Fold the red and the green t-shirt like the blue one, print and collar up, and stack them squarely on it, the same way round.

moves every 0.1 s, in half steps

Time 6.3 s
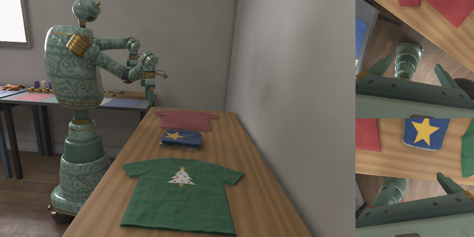C518 R462575543500600499530499405110e424548598 L425560634500600500530500405110e406500703

hold
B501500499
B503500496
R500500500 L500500500 B507501493
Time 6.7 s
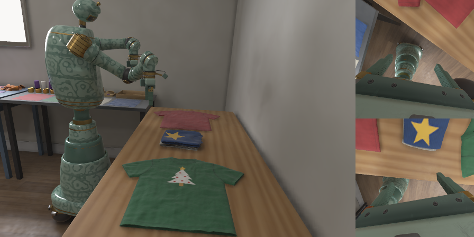C518 R462575542500600499529499404110e424548598 L426560633500600500529500404110e407500703

B510501489
B513501486
B516501483
B519501480
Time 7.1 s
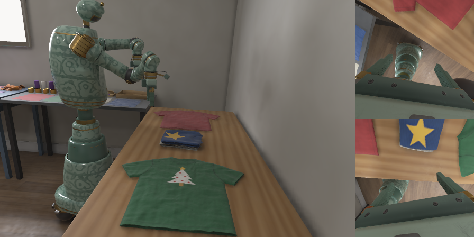C518 R465575539500600499525499403110e428548596 L432560632500600500525500403110e415500703

B521501477
B523501475
B525501473
B526501472
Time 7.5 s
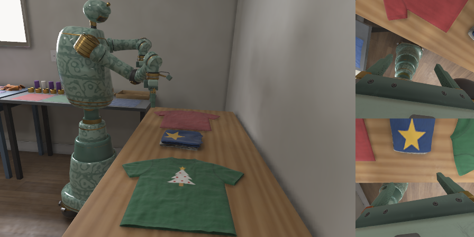C518 R469575533500600499517499401110e436548593 L443560628500600500517500401110e431500700

B527502471
B527502471
B527501471
B526501472
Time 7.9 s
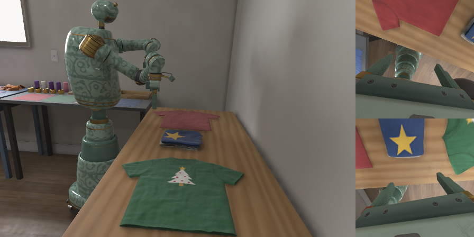C518 R472575526499600499508499400110e445548588 L455560622500600500508500400110e449500695

B525501473
B524501474
B523501476
B521502478
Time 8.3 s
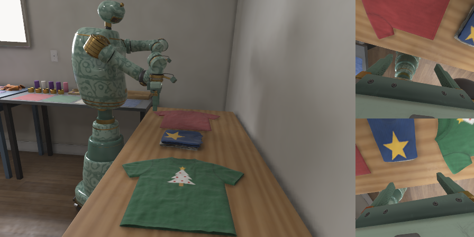C518 R475575519499600499501499400110e453548583 L465560617500600500501500400110e466500690

B518501480
B515501483
B512501487
B509501490
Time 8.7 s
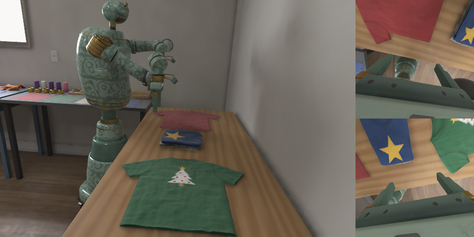C518 R476575515499600500496500400110e457548580 L471560613500600501496501400110e476500685

B506500494
hold
R497498500 L497498500
hold
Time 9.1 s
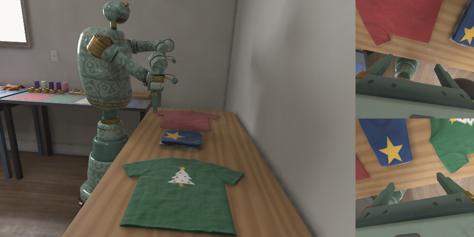C518 R476575514499600500495499400110e459548579 L472560612500600501495501400110e478500684

hold
hold
hold
hold
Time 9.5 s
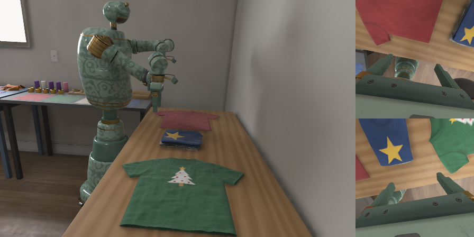C518 R476575514499600499495499400110e459548579 L472560612500600500495500400110e478500684

L496500511500508500497
L495500522500516500493
L494500528500522500500
L494500531500526500495
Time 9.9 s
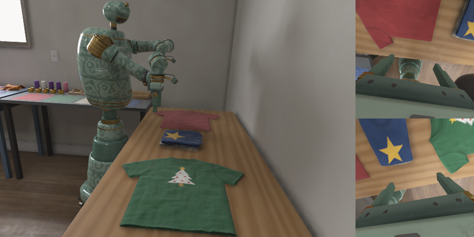C518 R476575514499600500495499400110e459548579 L471560617500600500482500402098e478501688

L492500535500528500500
L492500538500530500494
L492502540500532500500
L491502543500534500494
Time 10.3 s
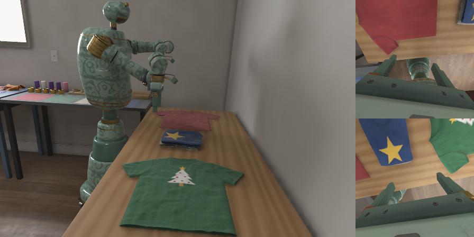C518 R476575514499600500495500400110e459548579 L470561625500600500460500408086e477503697

L491502546502534499500e492520540
L490500547502536499494
L490502547500538500500
L491502549501538502494
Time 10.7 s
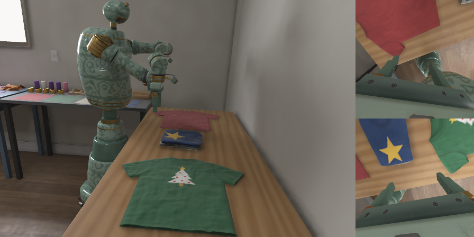C518 R476575514499600500495500400110e458548579 L467561636500600500436500423074e475507707

L491502549501538502500
L491500549502538499494
L489502550502538499500
L489502550500540500494
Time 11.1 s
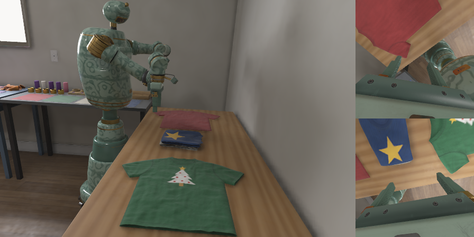C518 R476575514499600500495500400110e458548579 L465561647500600500416500445062e470510718

L490500547500538500500e474522547
L491502546502536499494
L491502543503536500500
L491500543501534502495
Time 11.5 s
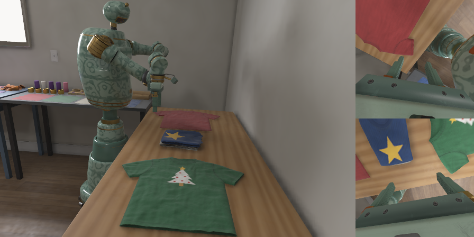C518 R476575514499600500495500400110e459548579 L464562657500600500404500471051e464514728

L490502542500532500500
L491502539502530499496
L492500535502528499500
L495500532500526500497
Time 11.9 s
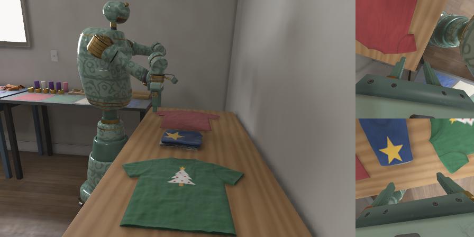C518 R476575514499600500495500400110e459548579 L462562665501600500400501493044e458516736

L494502528501522502500
L493500524500518500500
L496500514500512500500
hold
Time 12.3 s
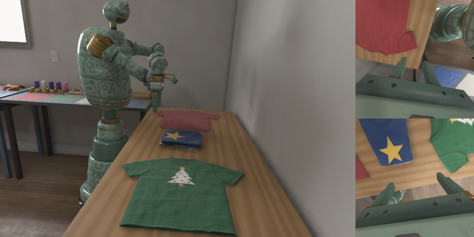C518 R476575514499600499495499400110e459548579 L461562669500600499400500505044e453517741

hold
hold
hold
R499498498498500501500
R496496495495498504500
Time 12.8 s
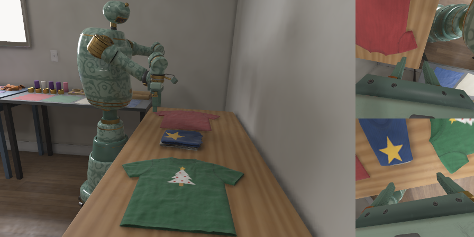C518 R476575514499600499495499400110e458548579 L461562669500600500400500505044e453517741

R494492492494496508500
R491488489490496510500
R490486485487494513500
R488482482483492517500
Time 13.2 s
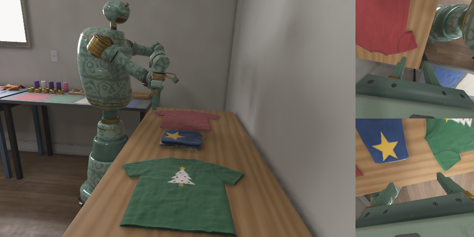C518 R474572512492599492499492400110e458549579 L461562669500600500400500505044e453517741

R486478480481492521500e491516492
R485472479478490523500e491518489
R484466477475490526500e491516492
R484458477472490528500e491516492
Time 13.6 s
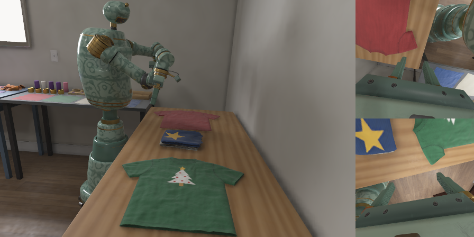C518 R471566507476594474509476403110e456552577 L461562669500600500400500505044e453517741

R486450480468488534500e490518490
R488442482465488536500e487520490
R490434485461488537500e484520490
R494426492458488540500e481522490
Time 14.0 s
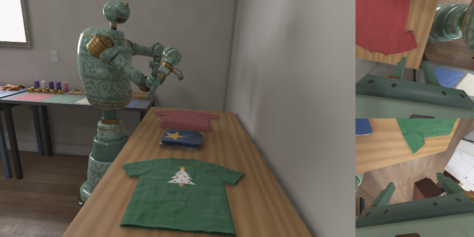C518 R469554503457574449526456414110e454556575 L461562669500600500400500505044e453517741

R500418503453488544500e481526490
R506412516449488545500e480528488
R513406531446490547500e475528489
R518404550441490548500e474526488
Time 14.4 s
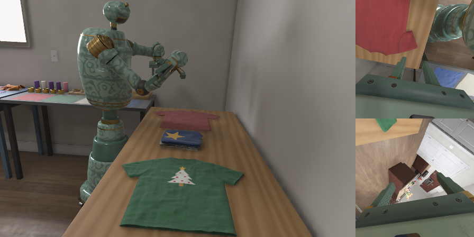C518 R470534507444533424551441437110e449561573 L461562669500600500400500505044e453517741

R524406571436490548500e470530489
R529412595432490546500e469532487
R535424621429490546500e466532487
R534440648423490545500e462532485
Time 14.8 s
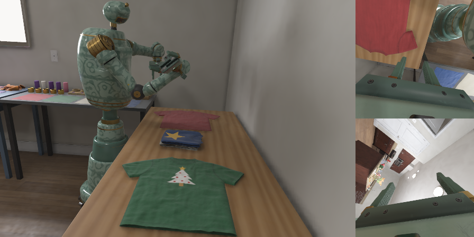C518 R477516528449472418576440473110e443568570 L461562669500600500400500505044e453517741

R528460673421490542500e459532485
R518486698417488537500e456530484
R506512712411488537500e452530480
R508522693416492543500e456528466
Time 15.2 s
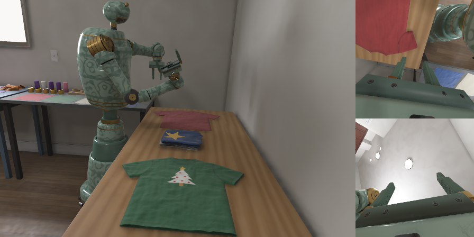C518 R482512570472418450591462513110e433574567 L461562669500600500400500505044e453517741

R527512628436502548500
R552494561454510548500
R570484523465510549500
R580488512468508549500
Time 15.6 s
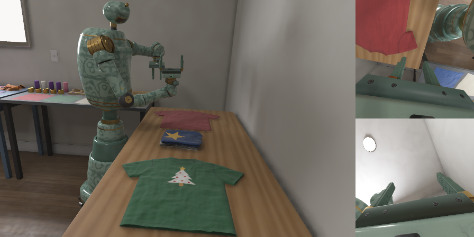C518 R492512588505401485599502517110e429577558 L461562669500600500400500505044e453517741

R582498515468502552500
R583510520466498554500e493492441
R579524523465492555500e493490441
R571538530463488556500e490490444
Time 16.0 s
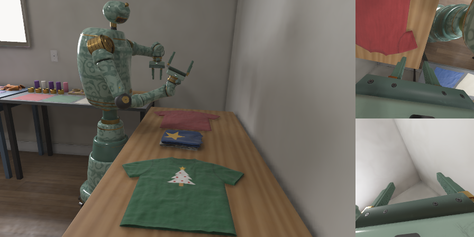C518 R509515593542410510590543512110e428576546 L461562669500600500400500505044e453517741

R559552537463484556500e488490448
R546560543462478555500
R528568550459474551500
R510568562457470546500
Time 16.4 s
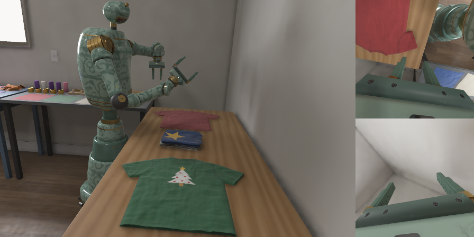C518 R519528603569440541564577505110e425573536 L461562669500600500400500505044e453517741

R494558578452466537500
R477546592446462526500
R463540597441460517500e547458472
R451538592437458508500e554456481
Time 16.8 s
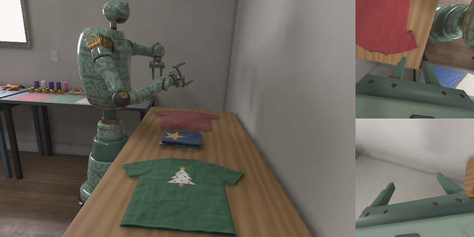C518 R515540622562478575548587486110e431567530 L461562669500600500400500505044e453517741

R442538581434456502500e557452484
R434544562436456498500e555448486
R432548540437456495500e551446487
R431550520435456494500e548446489
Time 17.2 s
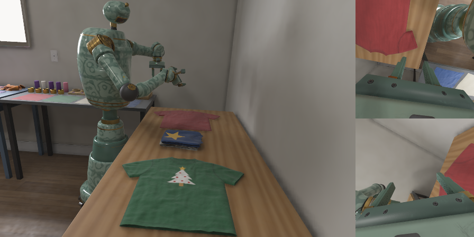C518 R502551635536518592557574463110e441558528 L461562669500600500400500505044e453517741

R433548503437458492500e544446490
R436548485440460490500e539446491
R442546470443460490500e536448491
R450540458444460492500e533448493
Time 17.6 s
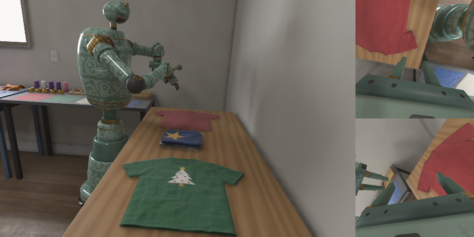C518 R488563633513557581574550454110e449547525 L461562669500600500400500505044e453517741

R457534447446462490500e529448494
R465528441450464489500e523450494
R471522436453466490500e522454495
R477516434454468491500e520456496
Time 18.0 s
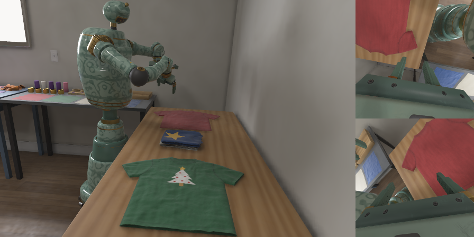C518 R481570620500583556588526461110e454537524 L461562669500600500400500505044e453517741

R482510434457470491500e519458498
R488504438462470492500e516460497
R492498440465472492500e512464498
R494494443468476493500e510466500
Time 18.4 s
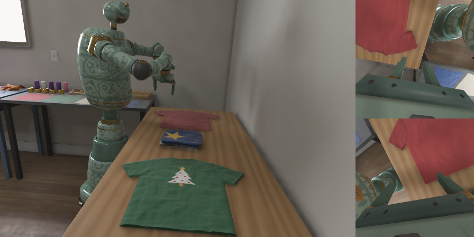C518 R478572606497596529596511475110e457530522 L461562669500600500400500505044e453517741

R497494449471480493500e509470498
R499492454473482496500e507474496
R501490460477482498500e507476499
R502492467482486497500e504480499
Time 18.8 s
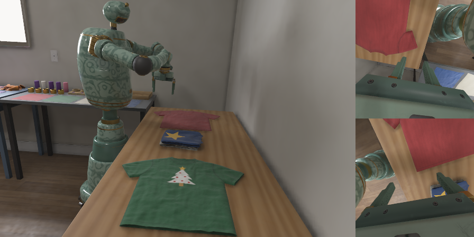C518 R478571596498599510599503488110e458524522 L461562669500600500400500505044e453517741

R501494473485488497500e504484499
R501494479487492497500e503488500
R500494484492494499500
R501496492496496498500
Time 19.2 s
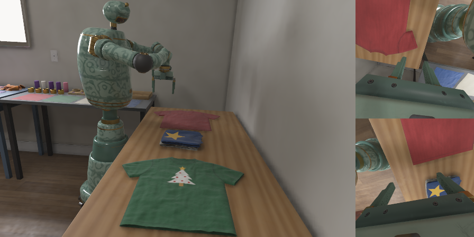C518 R479570591500600501600500495110e459521522 L461562669500600500400500505044e453517741

hold
hold
hold
R498506501e504494499 L500504500e503502500
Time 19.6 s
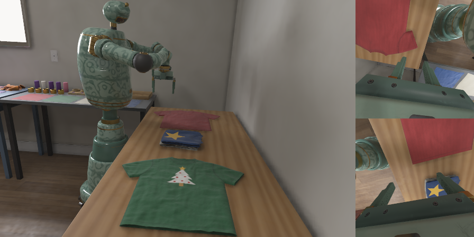C518 R479570591500600500600500495110e459521522 L461562669500600500400500505044e453517741

R500518500e507494496 L500516500e504504502
R502530499e510502497 L500532500e507510502
R502540499e510514497 L500542500e508520504
R500550500500500503500e512526498 L500550500e510522502
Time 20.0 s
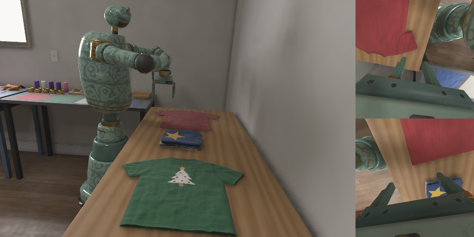C518 R479578591500600500600500495110e461522521 L461570669500600500400500505044e454520741

R500552500e512530498 L502554499500500503500e511518501
R499546498500500500500e510530497 L503550500501500504500e511526501
R499540498e510528497 L504546499e510538500
R500534500e510526497 L503542500500500503500e510540500
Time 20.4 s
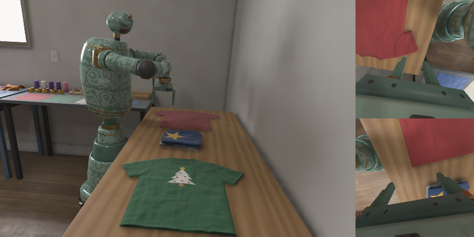C518 R479588591499600500600501495110e463529520 L462582669498600500400498505044e457526741

R498536501e512528498 L503544500499500506500e510544500
R498536501e512528498 L503544500e510546500
R500536500e512528498 L504544499500500503500e512544498
R499536498e513528497 L504544499500500503500e513544500
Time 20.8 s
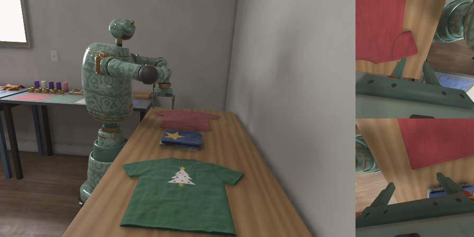C518 R479597591499600500600501495110e465535520 L463592669495600500400495505044e459536741

R499540498e514530499 L503550500501500504500e514550499
R500540500e514530499 L503552500501500504500e514552499
R500538500e516528500 L504550499499500506500e513550500
R498532501e516522500 L504544499e514546499
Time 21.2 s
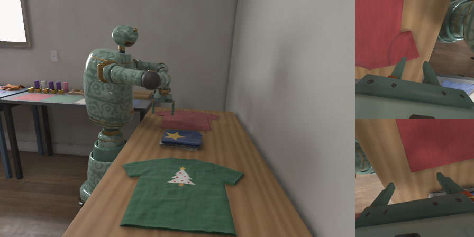C518 R479605590499600500600501495110e469542520 L464603669491600500401491505044e462547741

R498522501e513514500 L503530500500500503500e513536500
R497508500e507500499 L500514500
R497500500e503492503
hold
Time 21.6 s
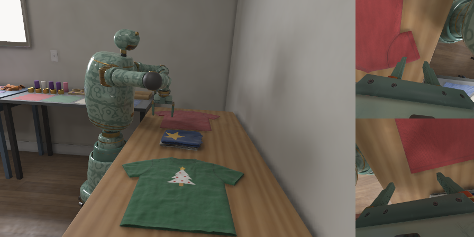C518 R479607591499600500600501495110e471542520 L464605669490600500401490505044e464551741

hold
hold
R500510500500500497491 L508508501
R501518502500500497478 L517518502500500497500
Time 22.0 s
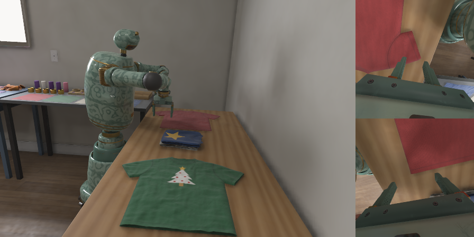C518 R479608591500600500600500495088e471543520 L466607669490600500401490505044e463552741

R503524503 L517526504
R504528505500500500484 L512530505501500494500
R501530504 L505532506
R501532504500500500484 L499534506501500494500
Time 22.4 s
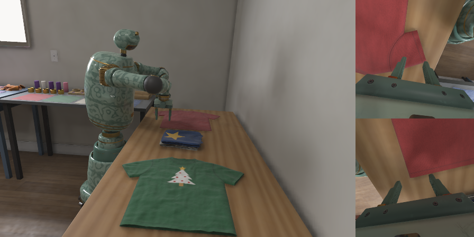C518 R480615592500600500600500495058e471547521 L468614670493600501400493505044e462556742

R503534503 L495534507499500493500
R503532503500500500487 L492534506499500493500
R501530504 L489532506
R501528504500500497491 L489530506499498496500
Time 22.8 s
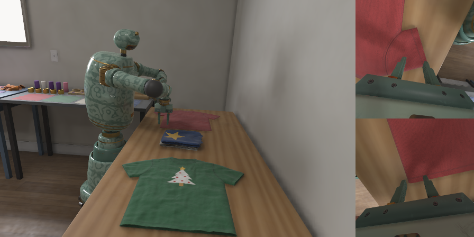C518 R480622592500600500600500495034e472552522 L466621672498600501400498505044e459561743

R503526503 L491526505
R503520503 L493522504500500497500
L496514501
R500502500
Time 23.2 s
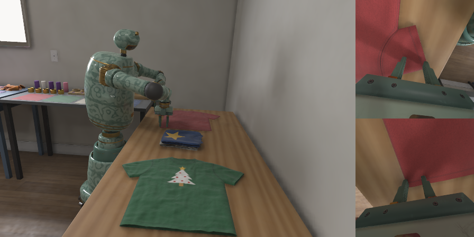C518 R481625593501600500600499495034e472555523 L465626672499600500400499505044e457564744

R499500498
hold
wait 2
R498502501 L498502501
R498506501 L498506501
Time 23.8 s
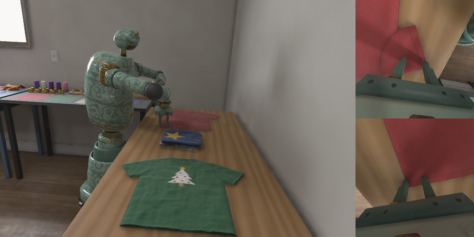C518 R481626593501600500600499495034e472555523 L465626672499600500400499505044e457564744

R500510500 L497508500
R500510500 L497506500
hold
L500502500
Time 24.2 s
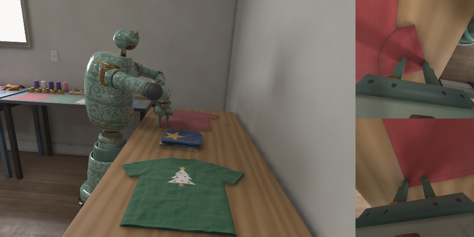C518 R481626593502600500600498495034e472556523 L464627672499600500400499505044e457565744

hold
hold
R500508500 L500502500
R500506500 L500504500
hold
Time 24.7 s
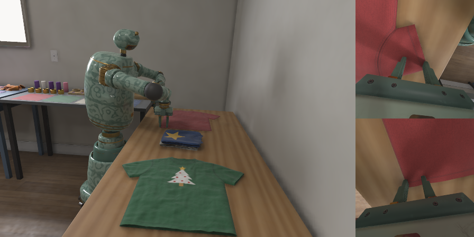C518 R481626593501600500600499495034e472556523 L464628672499600500400499505044e456565744

L500502500
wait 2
R500506500501500502495 L503502500500500500493
R503506500501500502490 L506502501500500500490
R503506500 L507502499500500500494
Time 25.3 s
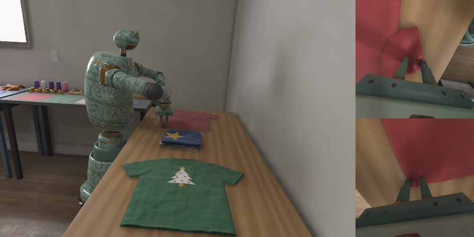C518 R481626593501600500600499495024e472556523 L465628672499600500400499505031e456565744

R504506499498500501495 L507502499500500500490
L507502499
R504506499500500500496 L507502502500500497494
R506506501 L508502501
